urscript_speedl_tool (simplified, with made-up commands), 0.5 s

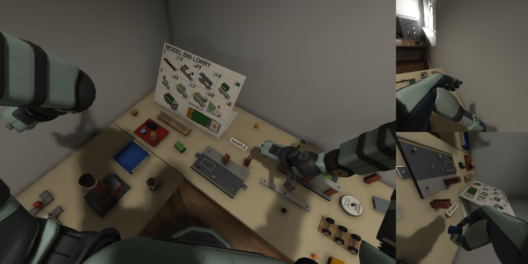R 268 616 313, 27 88 39, -81 -1 58, 6, tips 13 25 104, 13 51 105, 6 37 53, -9 35 48. L -407 323 293, -46 51 73, 74 -24 63, 81, tips 13 10 103, 18 -89 104, 3 -89 105, -11 -90 102. Base. Head 8 56. Camera 1565, 0 83 56, 100 0 0

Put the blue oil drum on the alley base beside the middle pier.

right: speedl(in_tool([0.134, 0.152, -0.105, 0.02, -0.01, 0.06]), a=5)
right: rq_move(255)
right: set_thumb([0.000, 0.000, 0.000])
right: set_index([0.000, 0.000, 0.000])
right: set_middle([0.000, 0.002, -0.001])
right: set_ring([0.000, 0.002, -0.001])
left: speedl(in_tool([0.000, -0.001, 0.001, 0.00, 0.00, 0.00]), a=5)
left: rq_move(0)
left: set_thumb([0.000, 0.000, 0.000])
left: set_index([0.000, 0.000, 0.000])
left: set_middle([0.000, 0.000, 0.000])
left: set_ring([0.000, 0.000, 0.000])
set_base([0.000, 0.000, 0.000])
set_head([0.00, 0.00])
